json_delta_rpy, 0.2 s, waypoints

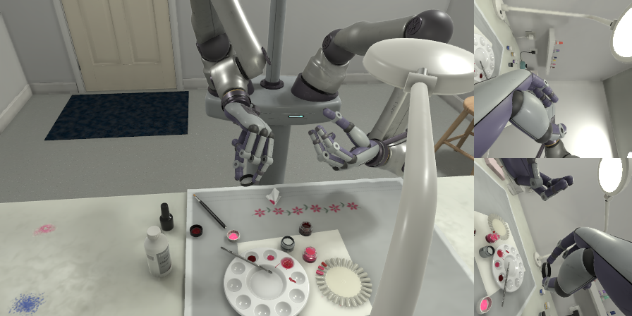R 633 -86 922, 66 -17 -73, 64 64 42, 6, tips 16 30 137, 24 73 138, 6 32 79, -11 28 71. L 562 69 1005, -23 -75 62, -88 43 20, 46, tips 17 -20 137, 25 -82 138, 6 -83 138, -11 -31 88. Camera 1174 -88 1372, -80 -3 -60, -4 100 1

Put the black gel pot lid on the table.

{"right": {"position": {"x": -24.6, "y": 27.7, "z": 35.4}, "rotation": {"roll": 8.0, "pitch": -3.2, "yaw": 0.8}, "grip": 0.00, "thumb": {"thumb_x": 2.1, "thumb_y": 10.5, "thumb_z": -2.2}, "index": {"index_x": -1.0, "index_y": -10.9, "index_z": -3.0}, "middle": {"middle_x": 0.0, "middle_y": -0.8, "middle_z": 0.9}, "ring": {"ring_x": 0.1, "ring_y": 0.0, "ring_z": -0.2}}, "left": {"position": {"x": 0.0, "y": 0.0, "z": 0.1}, "thumb": {"thumb_x": 0.1, "thumb_y": 0.8, "thumb_z": 0.1}, "index": {"index_x": 0.0, "index_y": -0.2, "index_z": 0.0}, "middle": {"middle_x": 0.0, "middle_y": -0.2, "middle_z": 0.1}, "ring": {"ring_x": 0.0, "ring_y": 0.8, "ring_z": -0.2}}}
